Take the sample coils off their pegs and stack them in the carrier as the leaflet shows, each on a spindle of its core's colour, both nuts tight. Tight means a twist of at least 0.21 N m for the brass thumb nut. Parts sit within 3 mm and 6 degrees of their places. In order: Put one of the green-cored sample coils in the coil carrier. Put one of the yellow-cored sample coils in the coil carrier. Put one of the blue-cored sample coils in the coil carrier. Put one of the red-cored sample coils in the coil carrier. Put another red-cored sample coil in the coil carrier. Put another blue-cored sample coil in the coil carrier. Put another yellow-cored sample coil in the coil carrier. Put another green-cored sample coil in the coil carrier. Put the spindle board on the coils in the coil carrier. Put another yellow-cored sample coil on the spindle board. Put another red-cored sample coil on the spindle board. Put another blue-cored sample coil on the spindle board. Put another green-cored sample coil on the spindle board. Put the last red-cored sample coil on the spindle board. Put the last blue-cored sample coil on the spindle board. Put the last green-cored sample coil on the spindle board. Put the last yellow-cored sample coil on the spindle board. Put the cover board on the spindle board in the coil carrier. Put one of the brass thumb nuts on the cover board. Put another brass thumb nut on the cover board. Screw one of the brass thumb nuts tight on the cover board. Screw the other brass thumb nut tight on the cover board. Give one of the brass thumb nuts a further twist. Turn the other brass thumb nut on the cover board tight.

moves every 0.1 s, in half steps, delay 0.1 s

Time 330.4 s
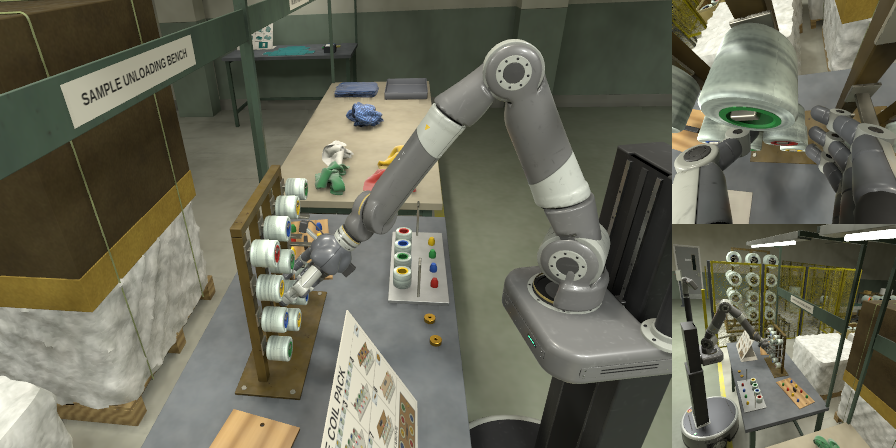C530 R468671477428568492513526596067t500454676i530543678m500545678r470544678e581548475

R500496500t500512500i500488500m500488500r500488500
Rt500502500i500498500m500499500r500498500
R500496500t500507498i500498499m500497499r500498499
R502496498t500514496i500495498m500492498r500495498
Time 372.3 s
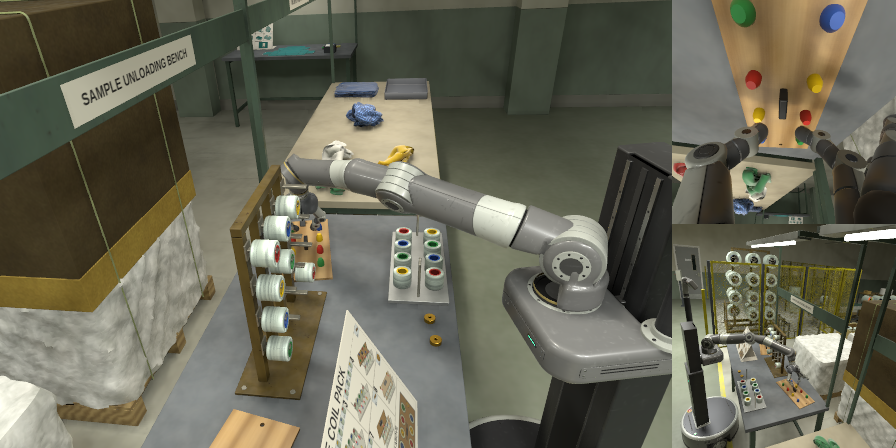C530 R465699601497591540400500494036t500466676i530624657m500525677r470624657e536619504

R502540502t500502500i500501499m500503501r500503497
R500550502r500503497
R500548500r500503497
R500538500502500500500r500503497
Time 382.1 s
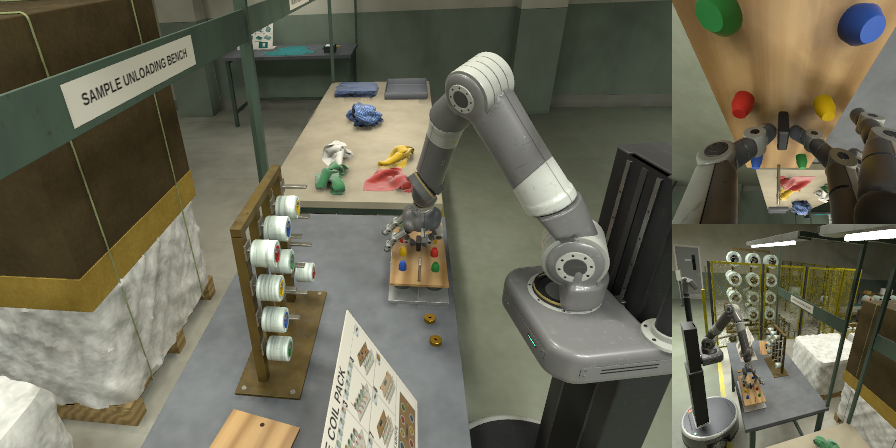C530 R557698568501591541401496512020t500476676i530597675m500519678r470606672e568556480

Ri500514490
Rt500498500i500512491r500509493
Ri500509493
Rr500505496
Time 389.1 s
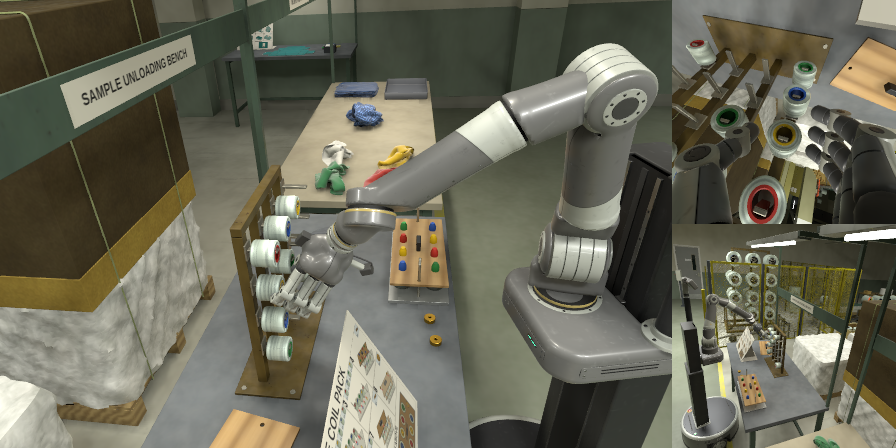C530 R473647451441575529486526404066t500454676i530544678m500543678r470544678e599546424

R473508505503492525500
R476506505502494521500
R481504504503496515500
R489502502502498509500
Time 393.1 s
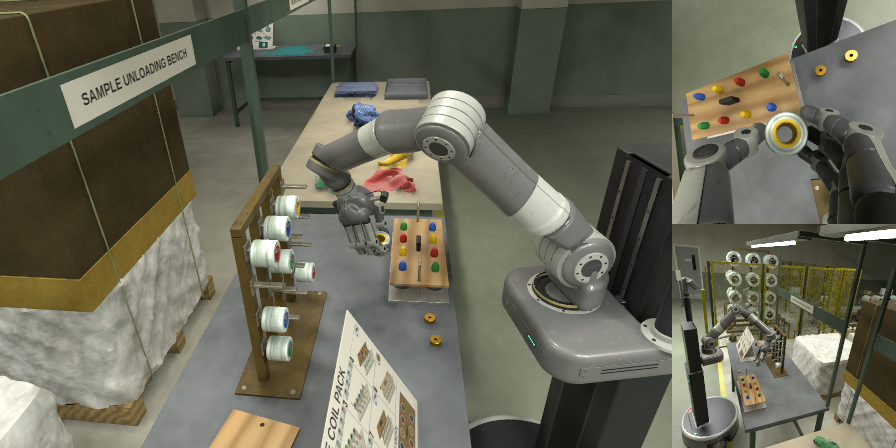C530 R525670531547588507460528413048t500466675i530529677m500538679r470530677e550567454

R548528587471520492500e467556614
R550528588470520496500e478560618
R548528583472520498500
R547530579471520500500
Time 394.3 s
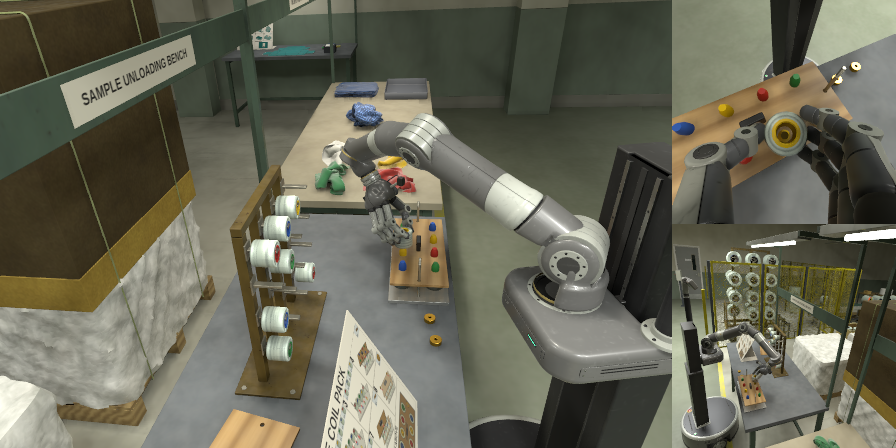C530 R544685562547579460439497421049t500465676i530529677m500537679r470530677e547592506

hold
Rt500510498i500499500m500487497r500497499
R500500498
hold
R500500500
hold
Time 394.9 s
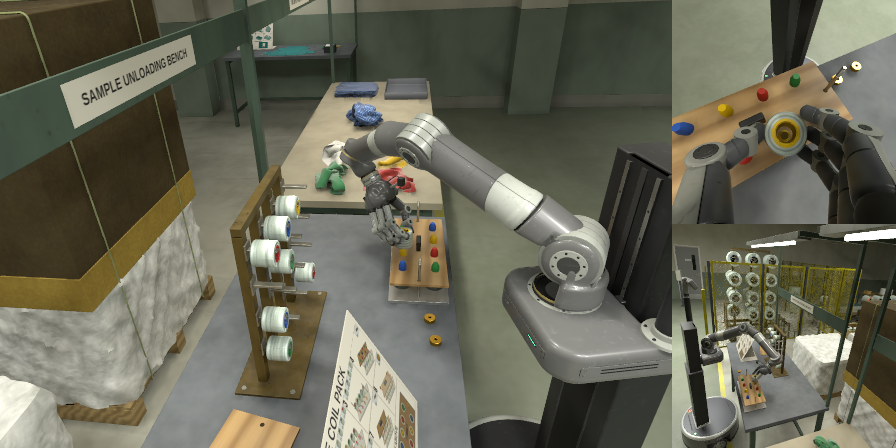C530 R544685562547579461439497421049t500465676i530529677m500537679r470530677e547592506

hold
R500512498
R501524496
R500530498
R500528500502500500500
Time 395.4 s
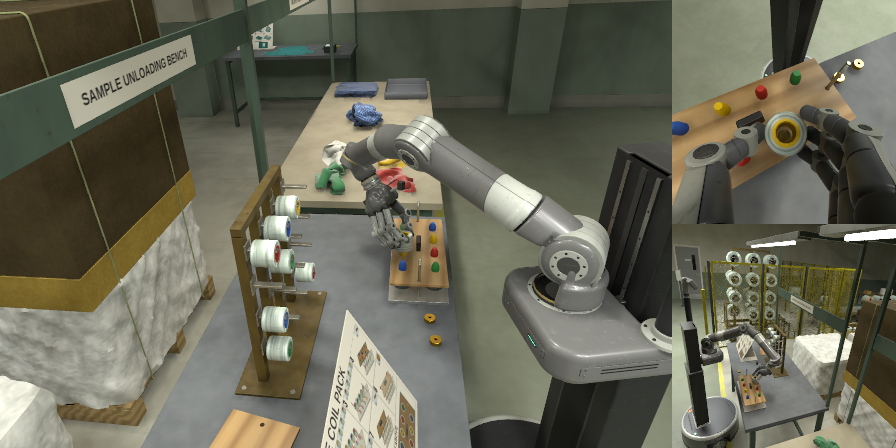C530 R544689562547579460439497421049t500465676i530529677m500537679r470530677e547594506

R500524500
R500520498
R500512500
hold
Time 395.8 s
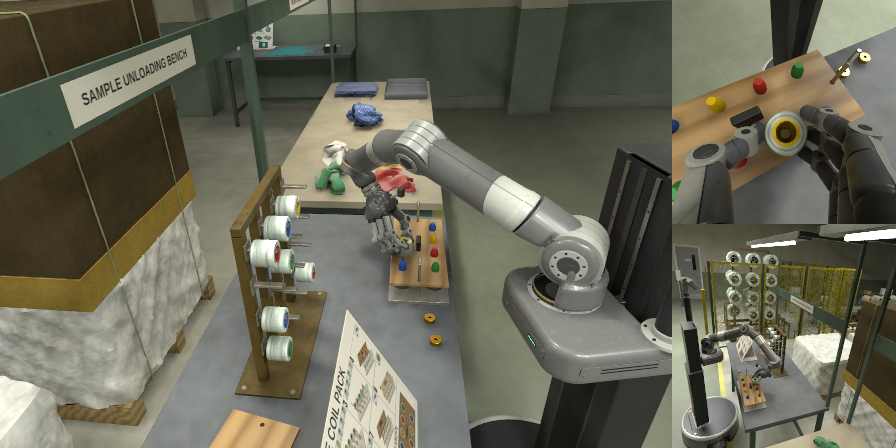C530 R544694562547579461439498421049t500465676i530529677m500537679r470530677e546596507

hold
R500504500t500508498m500490498r500498500
Rt500503500i500499500m500497500r500499500
Rt500499500i500501500m500501500r500501500
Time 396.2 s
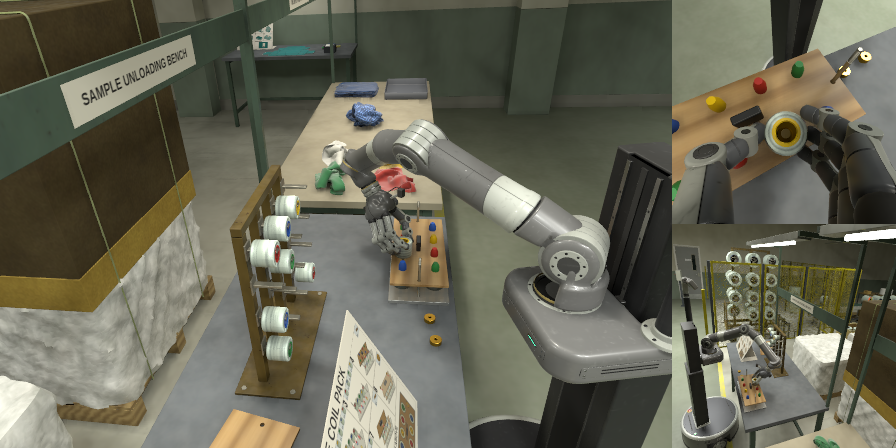C530 R544694562547579461439498421049t500465676i530529677m500537679r470530677e546596507

R500498500t500498500i500502500m500502500r500502500
R498482498t500496500i500504500m500503500r500504500
R499462496t500496500i500504500m500504500r500505500
R496438491502498498500t500489499i500512500m500508499r500511500
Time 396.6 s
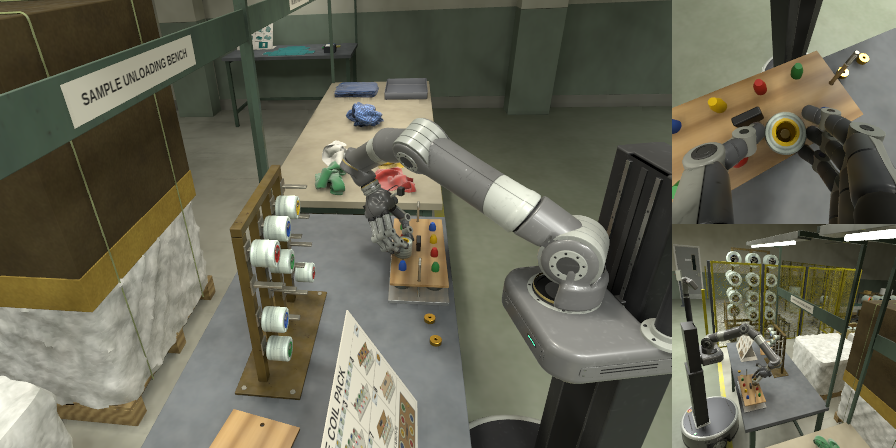C530 R544693562547579461439498421054t500463676i530531678m500540679r470532677e546595507

R491424486507494495500t500491500m500504500r500510501e498460461
R481422463517486487500t500494500m500501499
R469426441526480481500i500504500
R462434427533478480500
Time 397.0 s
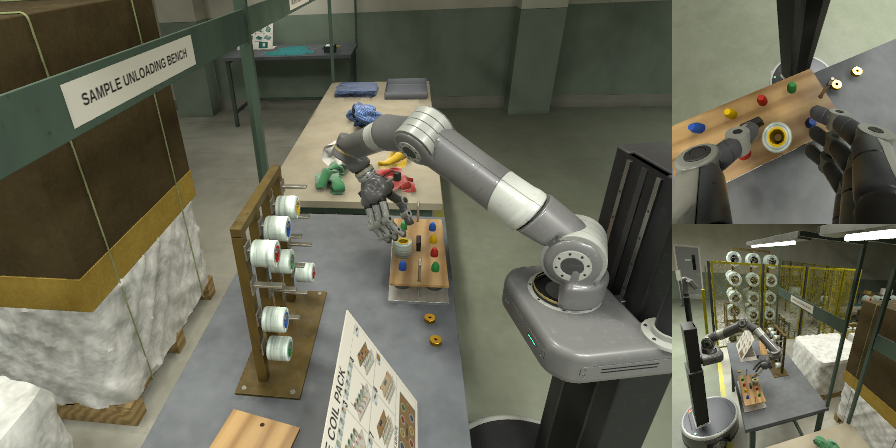C530 R542678558552580469443505418068t500454676i530542678m500545678r470542678e546586497

R462446425534476484500r500501500
R463454423533474486500
R461456419533476488500
R462458417534474493500e518468381
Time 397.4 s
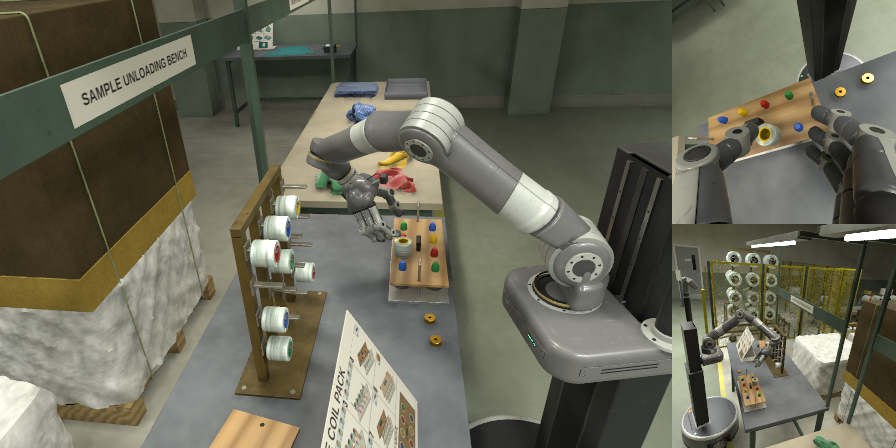C530 R533664541564576504463536414067t500454676i530544678m500544678r470544678e545574470

R463460419533474497500
R462462417535474499500
R464466417534472503500
R465468413532470504500
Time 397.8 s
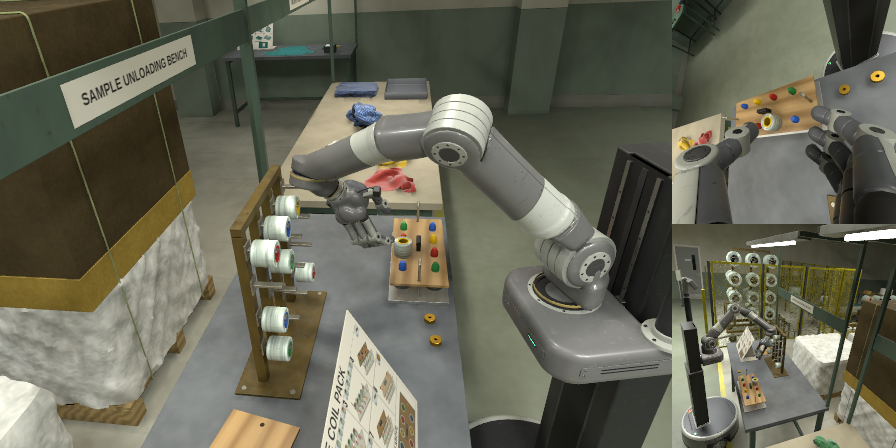C530 R525656525562571532477555420067t500454676i530544678m500544678r470544678e551566446

R465466413531470508500
R463466413532468513500
R463468411530468514500e566482428
R464468407529466516500
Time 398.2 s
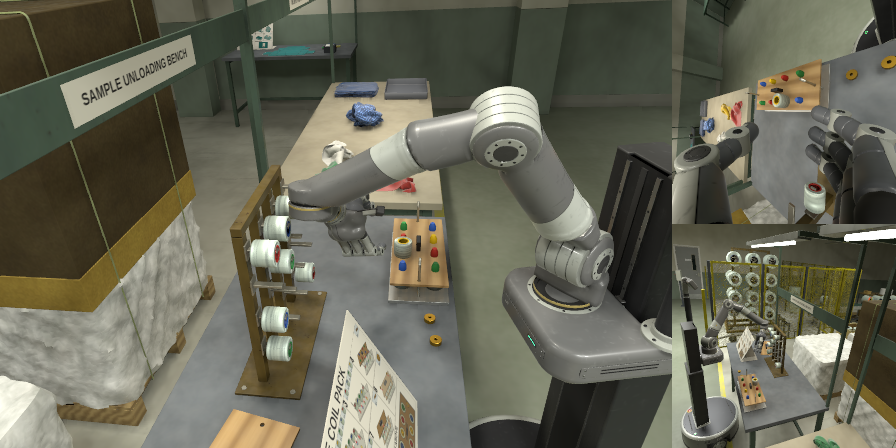C530 R515648505543562565492575434067t500454676i530544678m500544678r470544678e565559428

R462468405529462520500
R461468402526458524500
R459466402521454527500
R454466397518450530500
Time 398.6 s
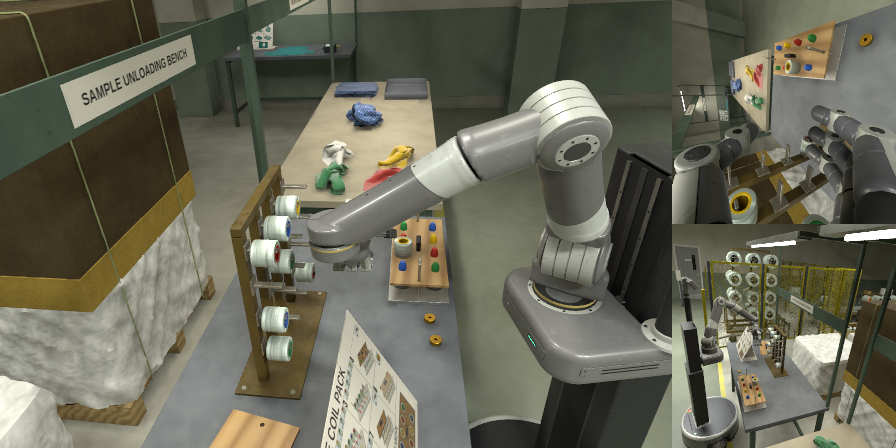C530 R506640484510551585496586449067t500454676i530544678m500544678r470544678e581555416

R452466396516448534500
R447466397511444535500
R440468404505440536500
R432474421500440533500
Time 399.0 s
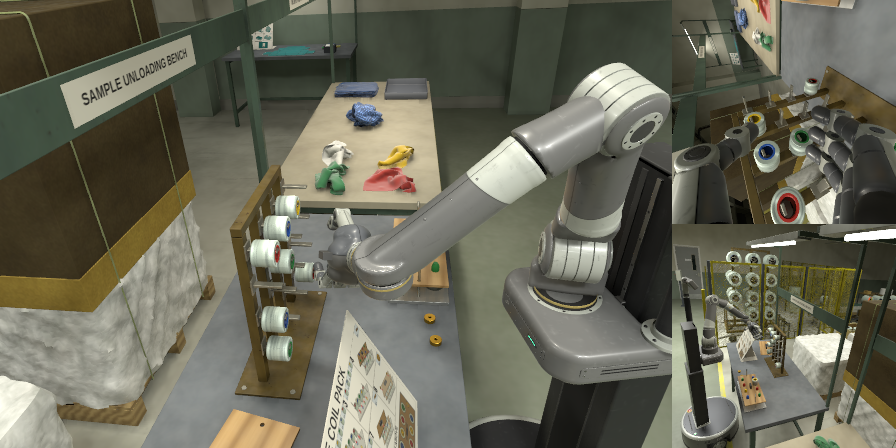C530 R493632461462539584492589455067t500454676i530544678m500544678r470544678e598550415

R428480441497446526500
R429488469496464518500
R431496496498480508500
R437500508500490502500
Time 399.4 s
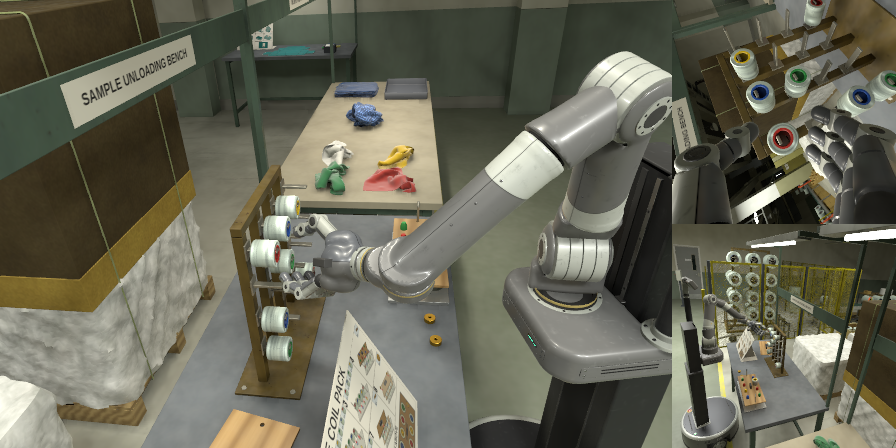C530 R477628450431531566492587451067t500454676i530544678m500544678r470544678e603547419

R447500512
R457498512
R465498509500500500500
R482500507
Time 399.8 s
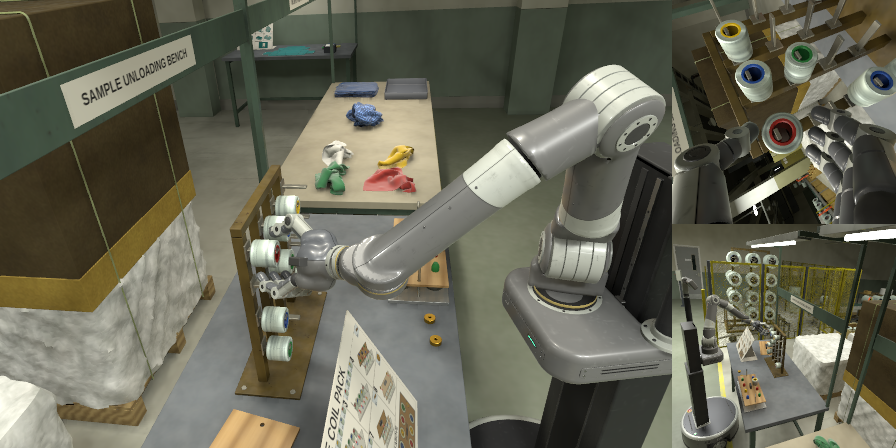C530 R466628451429531564493587451067t500454676i530544678m500544678r470544678e596550415

R495500503
hold
hold
Rt500504500i500496500m500496500r500496500
R500498502t500512500i500488500m500488500r500488500
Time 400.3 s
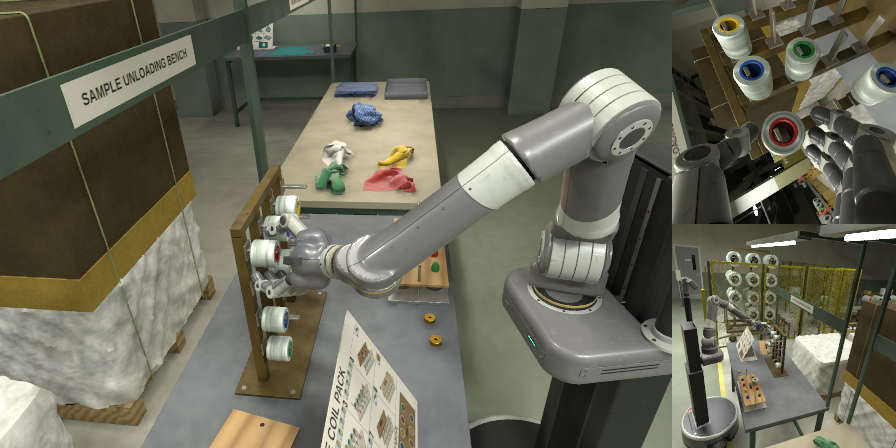C530 R464628451429531564493587451067t500454676i530544678m500544678r470544678e595551414

Rt500512500r500488500
R500496502t500503500i500499500m500499500r500499500
Rt500505498i500500499m500498499r500500499
R502496500t500513496i500496499m500492498r500496499
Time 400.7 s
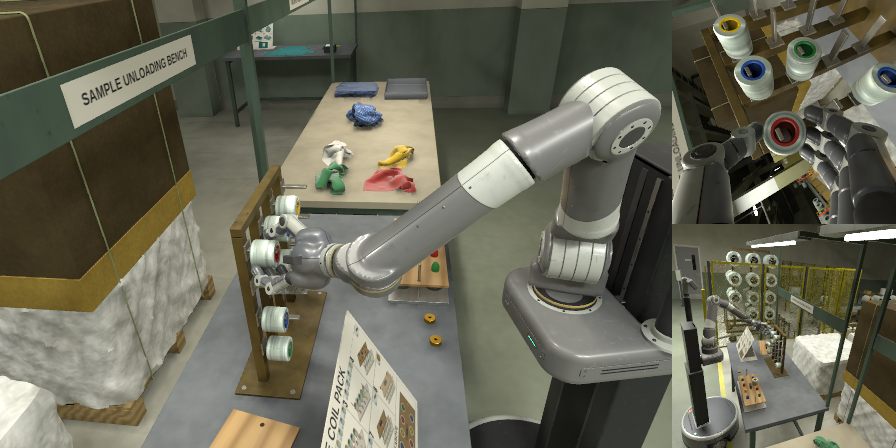C530 R464627452429531564493587451054t500461676i530535678m500539678r470535678e595551414

R510492500t500522493i500490498m500487497r500490497e510496500
R519490498t500520494r500491498
R534494495t500520494i500491498m500480496r500490498
R548498495t500519495m500479496
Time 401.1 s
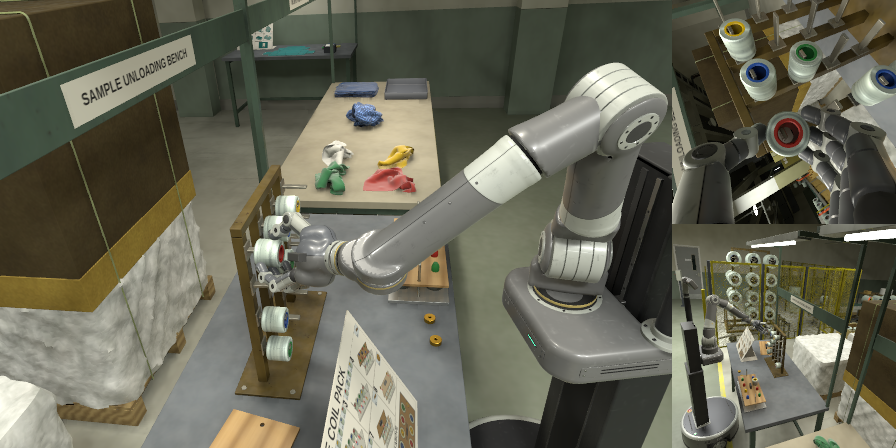C530 R467626451429531564493587451050t500467674i530530677m500540678r470531677e597550415

R558498494500504500500
R566500497500510498500i500493499
R569506520501530494500
R572514549500550488500t500518495i500495499r500493498
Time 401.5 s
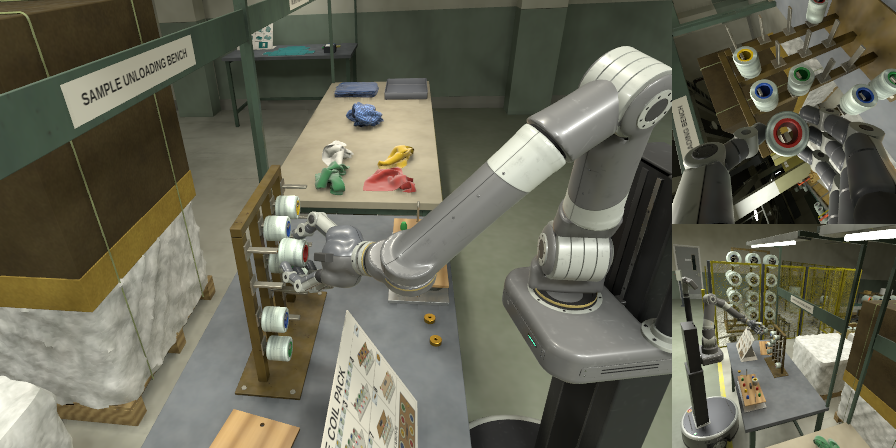C530 R481626451433532567492587451050t500466675i530529677m500539678r470530677e604546421

R564524576497562483500
R555530599492570480500t500517496m500481497r500494499
R547534612488570477500
R542534615486566479500
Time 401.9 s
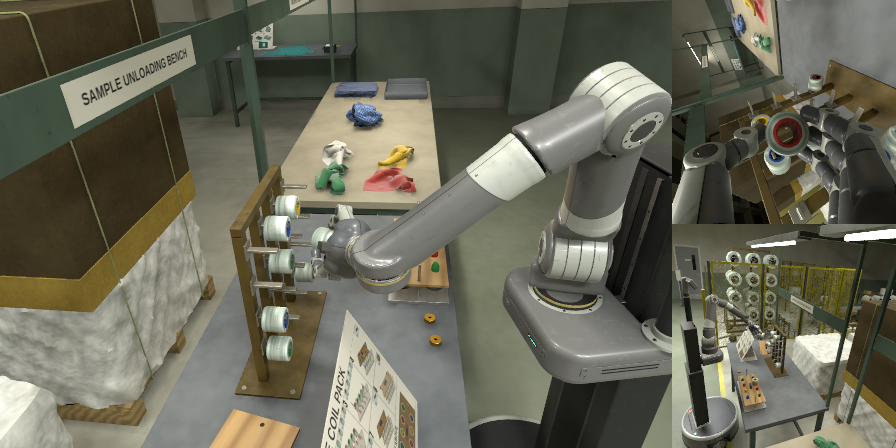C530 R496632469475541588481587454050t500466675i530529677m500539678r470530677e598550415

R538532612484560480500t500516496i500496499m500482496
R535530609479556482500t500515496r500495499
R532530604477550483500
R533530601476546487500t500514496i500497499m500483496r500496499
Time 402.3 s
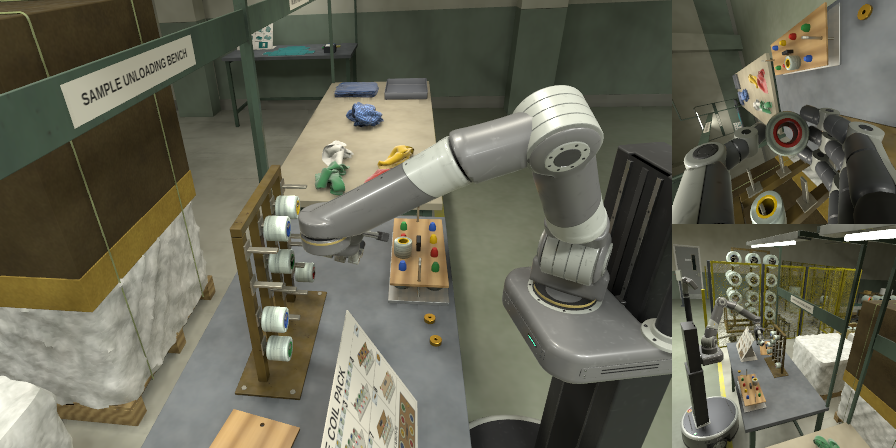C530 R505639493522553582473584453050t500466675i530529677m500539679r470530677e578557415

R533528597476544489500
R532528594475542491500
R530530594475540495500
R532528592472538496500t500513496
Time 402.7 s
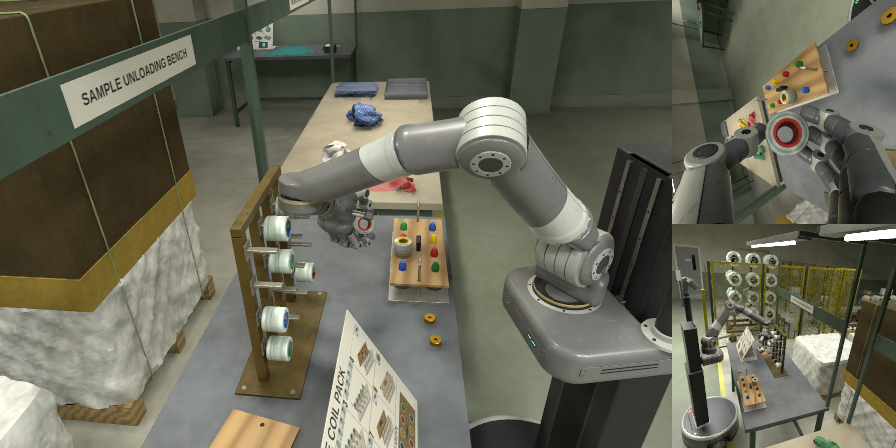C530 R512645511548562562465578449050t500466675i530529677m500539678r470530677e560563427

R535528591472536498500
R535528591471536500500
R535530587471536502500e457538603
R535530587470534506500e466538607
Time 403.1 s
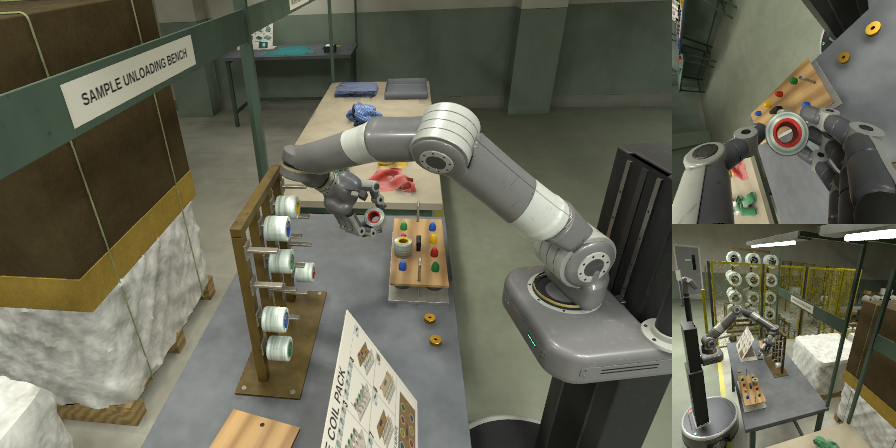C530 R521653533564572526449566445050t500466675i530529677m500539678r470530677e547570448

R536530585472532509500
R538532585471532511500
R541534582471532512500t500515496i500496499r500495499
R542534582472530515500
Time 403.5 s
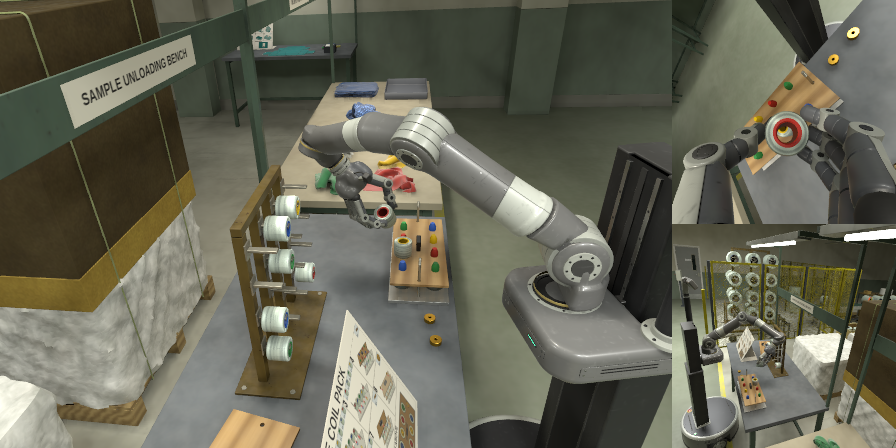C530 R528660549563578497433552447050t500466675i530529677m500539678r470530677e541579474

R543536580472530519500
R543538578471530521500
R545542579472532525500
R544548574476532528500
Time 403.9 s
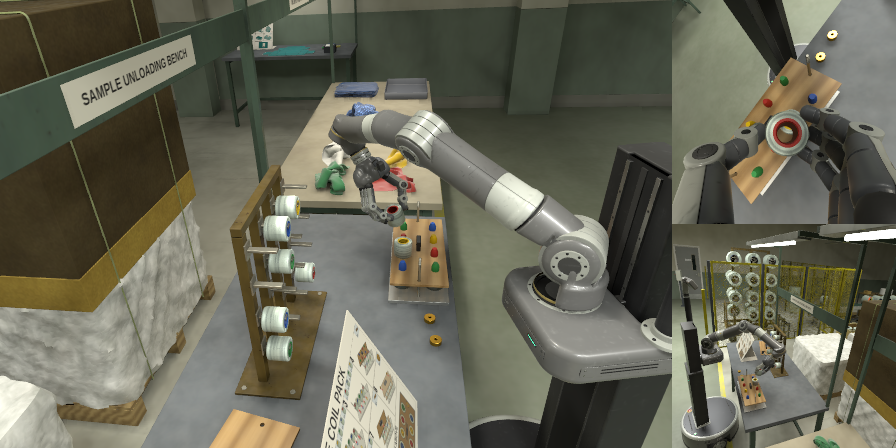C530 R538669568545581462414528457050t500466675i530529677m500539678r470529677e547590503

R545554568477532532500
R541558557479530532500
R527554536485522523500e547548559
R510542512493512515500e515532528
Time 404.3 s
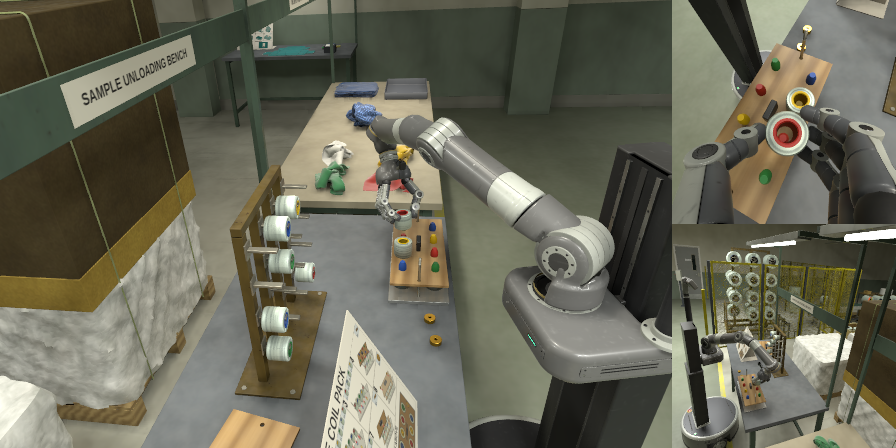C530 R548681581516579441403501476050t500466675i530529677m500539678r470529677e563602528

R496522499e503510507
hold
R502498500
Rt500514497r500496499
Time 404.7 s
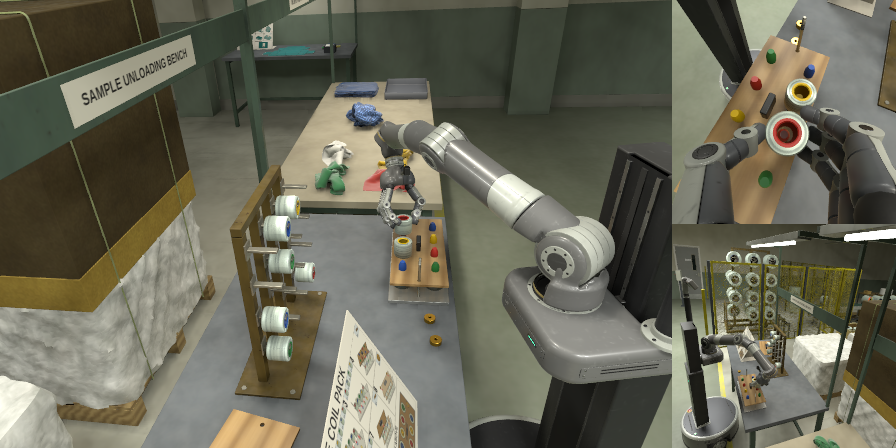C530 R548685582511579439402497479050t500466675i530529677m500539678r470529677e565607531

R498502498
R500512498502500500500
R504522499502500502500
R502528498
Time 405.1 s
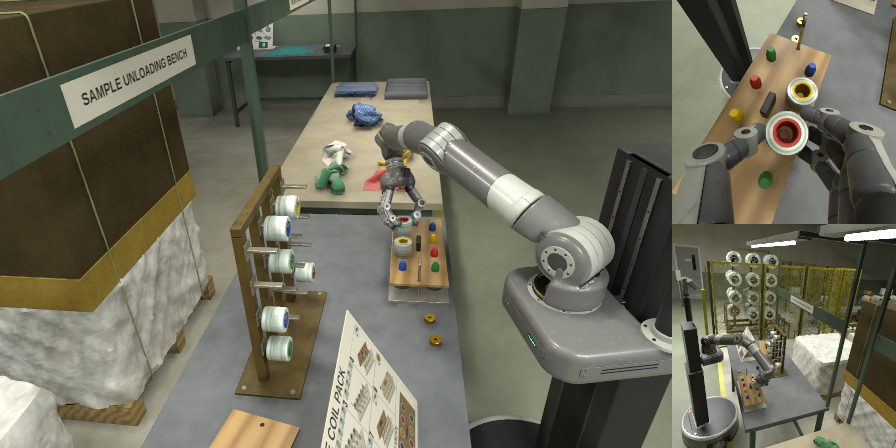C530 R548687582510579440402496479050t500465676i530529677m500539678r470529677e565606531

R502530498
R500526500
R500518500
R500510500
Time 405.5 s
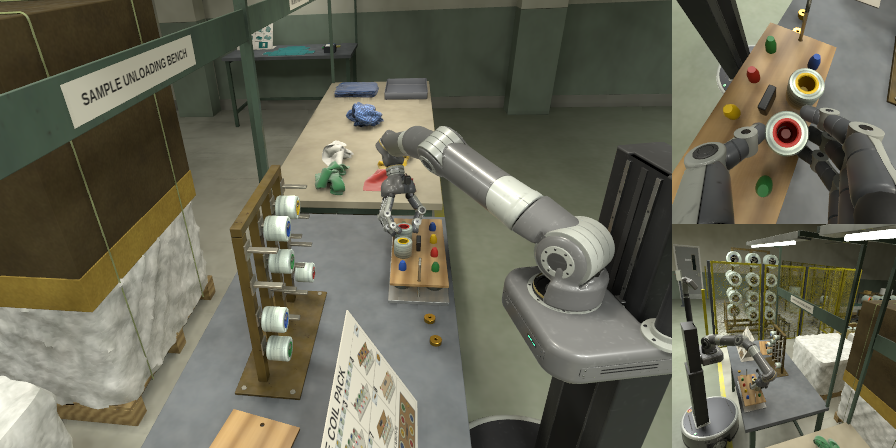C530 R548693582510579440402496479050t500465676i530529677m500539678r470529677e564609531

hold
hold
R500504500t500507499i500499500m500492499r500498500
Rt500501500i500499500m500499500r500500501
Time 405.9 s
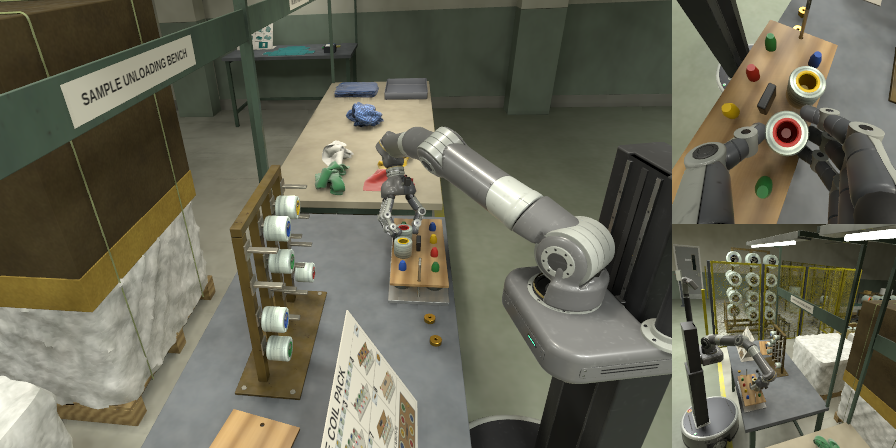C530 R548694582510580440402496479050t500465676i530529677m500539678r470529677e564609532

Rt500498500i500501500m500501500r500502500
R500498500t500497500i500503500m500502500r500503500
R500482498t500496500i500504500m500503500r500504500
R498462498t500492500i500511500m500508500r500511500
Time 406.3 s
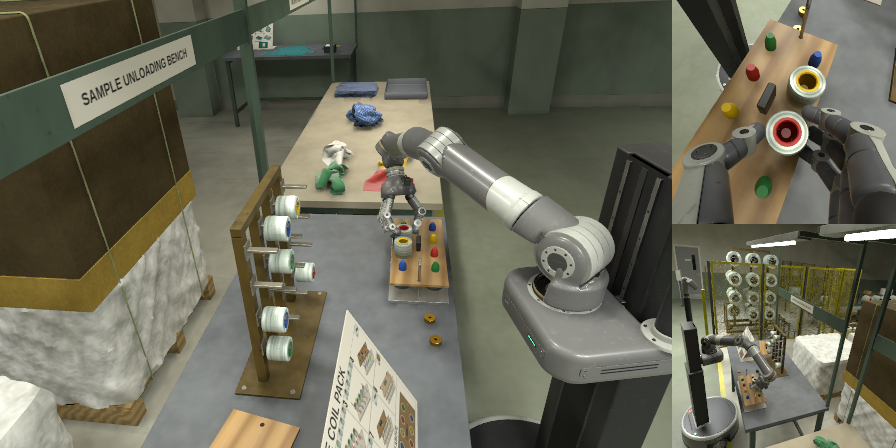C530 R548694581510579440402496479055t500463676i530531677m500541679r470532677e564609531

R495436497502498500500t500491500i500511501r500511501e497468485
R490416490506492499500t500493500m500503500
R474406466511484498500i500505500m500498499r500505500
R461406441515476497500i500502500r500502500
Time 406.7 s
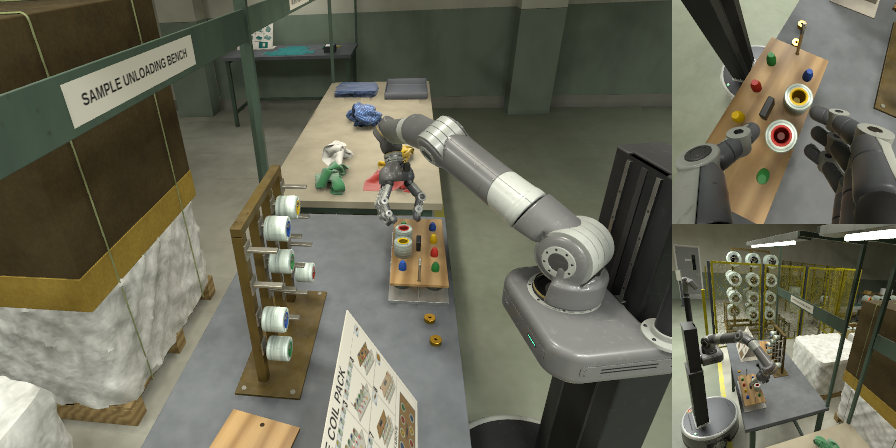C530 R546679580512582443403497475069t500455676i530542678m500547679r470542678e563601528

R449418420519470496500m500497500
R441432406521468496500e461410372
R439444400523468499500e472418368
R439450398522468500500e489424371
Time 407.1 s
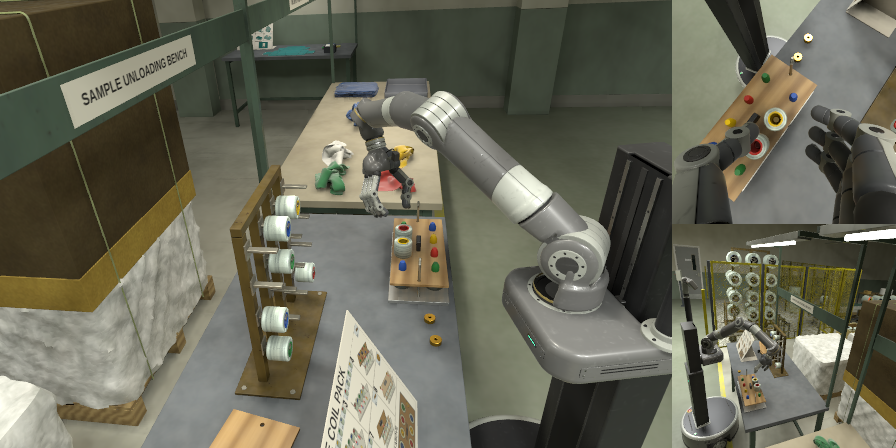C530 R535662562524589461411503454067t500454676i530544678m500544678r470544678e555580505

R440454396522468502500e507430377
R440456396522468504500e520436384
R440458394521468506500
R442458392521468508500
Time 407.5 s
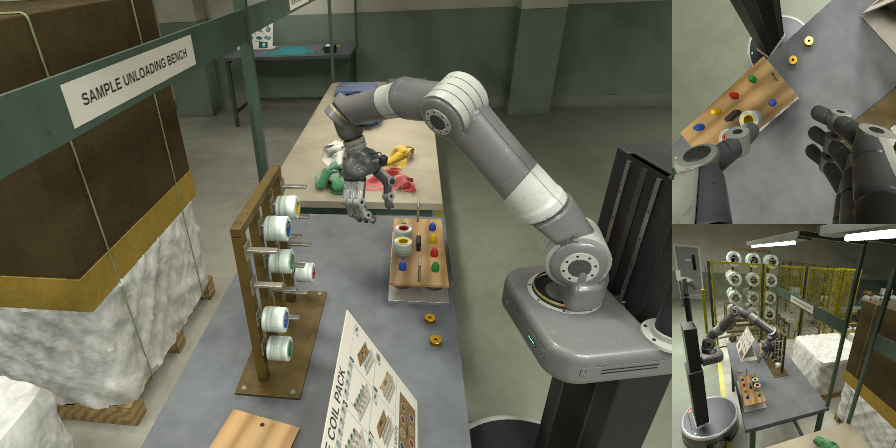C530 R521652540528595483424511435067t500454676i530544678m500544678r470544678e556564477

R442458392520468510500
R444458395520468510500
R446456395518468512500
R446454395517468516500
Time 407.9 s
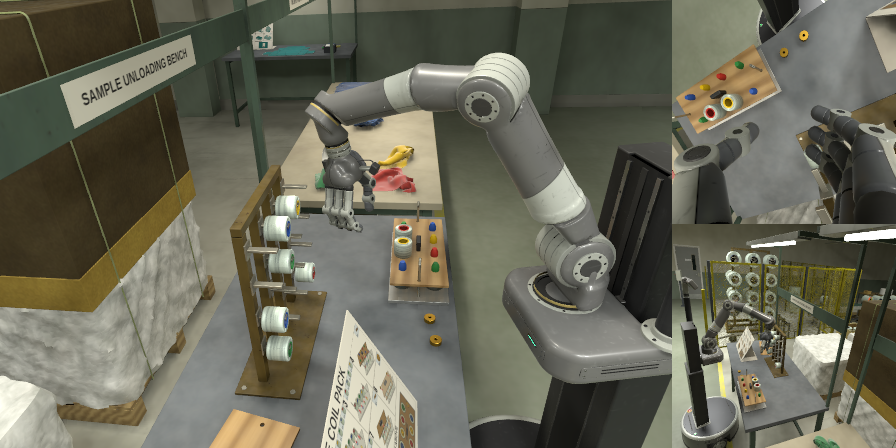C530 R508643517522597505441517421067t500454676i530544678m500544678r470544678e568553457

R448454396517466518500
R450454396517466518500
R449452398516466520500
R447450401514464523500
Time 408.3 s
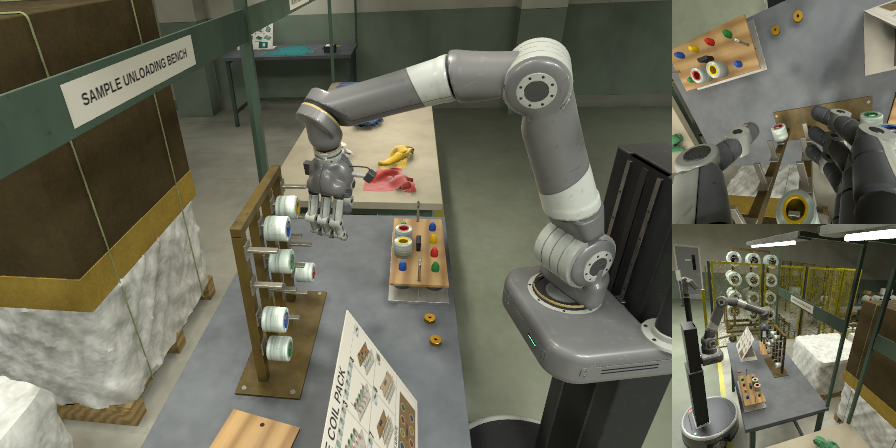C530 R496633495505597522461522411067t500454676i530544678m500544678r470544678e582546449

R447452408511462525500
R447458420511464525500
R449480451509470526500
R453504482505478527500
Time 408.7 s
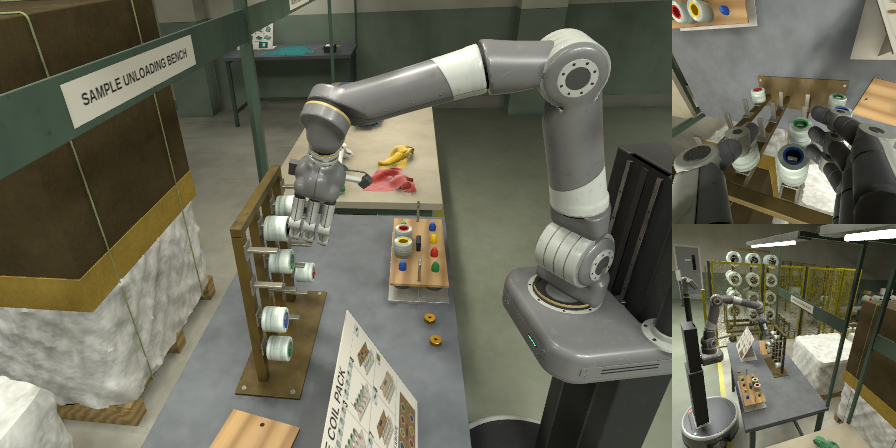C530 R483623476480593530482526405067t500454676i530544678m500544678r470544678e593542448

R460516504504484529500
R465516509504488531500
R468512508502492529500
R470510508503494527500
